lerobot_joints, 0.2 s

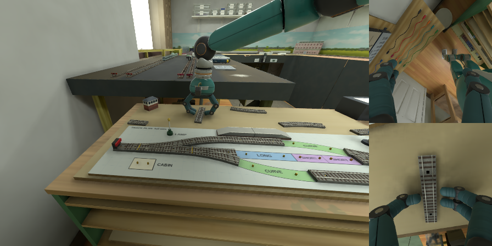R joints 66 75 -72 79 91 -68 -15, 491 -445 14, 1 0 -100, 84 55 1, 33, tips 0 -26 129, 12 25 130, -12 25 130. L joints 99 116 -60 127 122 -102 124, 272 377 342, 0 0 -100, -9 -100 0, 126, tips 0 75 145, 12 -74 147, -12 -74 147. Torso joints 473. Base. Head -43 30. Camera 174 -62 254, 64 -59 -49, -68 -73 0
{"right_j1.pos": 65.8, "right_j2.pos": 74.9, "right_j3.pos": -72.0, "right_j4.pos": 79.2, "right_j5.pos": 91.0, "right_j6.pos": -68.5, "right_j7.pos": -14.5, "right_grip.pos": 27, "right_thumb_x.pos": 0.0, "right_thumb_y.pos": -25.7, "right_thumb_z.pos": 128.8, "right_index_x.pos": 11.5, "right_index_y.pos": 24.7, "right_index_z.pos": 130.0, "right_middle_x.pos": -11.5, "right_middle_y.pos": 25.0, "right_middle_z.pos": 130.2, "left_j1.pos": 98.8, "left_j2.pos": 115.7, "left_j3.pos": -60.2, "left_j4.pos": 126.9, "left_j5.pos": 122.4, "left_j6.pos": -101.8, "left_j7.pos": 124.2, "left_grip.pos": 100, "left_thumb_x.pos": 0.0, "left_thumb_y.pos": 75.1, "left_thumb_z.pos": 145.4, "left_index_x.pos": 11.5, "left_index_y.pos": -74.1, "left_index_z.pos": 146.5, "left_middle_x.pos": -11.5, "left_middle_y.pos": -74.1, "left_middle_z.pos": 146.5, "t1.pos": 473.4, "forward.pos": 0.0, "left.pos": 0.0, "turn_left.pos": 0.0, "pan.pos": -43.1, "tilt.pos": 29.6}

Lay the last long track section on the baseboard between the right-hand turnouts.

{"right_j1.pos": 65.7, "right_j2.pos": 74.7, "right_j3.pos": -72.1, "right_j4.pos": 79.0, "right_j5.pos": 90.8, "right_j6.pos": -68.2, "right_j7.pos": -14.5, "right_grip.pos": 28, "right_thumb_x.pos": 0.0, "right_thumb_y.pos": -26.1, "right_thumb_z.pos": 128.7, "right_index_x.pos": 11.5, "right_index_y.pos": 25.6, "right_index_z.pos": 130.5, "right_middle_x.pos": -11.5, "right_middle_y.pos": 25.8, "right_middle_z.pos": 130.7, "left_j1.pos": 98.7, "left_j2.pos": 115.6, "left_j3.pos": -60.2, "left_j4.pos": 126.8, "left_j5.pos": 122.4, "left_j6.pos": -101.8, "left_j7.pos": 124.2, "left_grip.pos": 100, "left_thumb_x.pos": 0.0, "left_thumb_y.pos": 75.1, "left_thumb_z.pos": 145.4, "left_index_x.pos": 11.5, "left_index_y.pos": -74.1, "left_index_z.pos": 146.5, "left_middle_x.pos": -11.5, "left_middle_y.pos": -74.1, "left_middle_z.pos": 146.5, "t1.pos": 473.4, "forward.pos": 0.0, "left.pos": 0.0, "turn_left.pos": 0.0, "pan.pos": -42.9, "tilt.pos": 29.5}
